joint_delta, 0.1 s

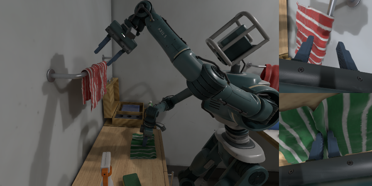R joints 48 18 -65 97 42 -97 66, 453 -47 9, 18 0 -98, 4 100 1, 10. L joints 113 23 -64 62 66 -94 -59, 633 179 531, 70 -3 -71, 71 -3 70, 50. Torso joints 391. Base. Camera 513 781 585, -2 -95 -30, -100 1 3

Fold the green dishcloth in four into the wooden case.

R497500497498497504501495 L500499500498500501499500 B500500500
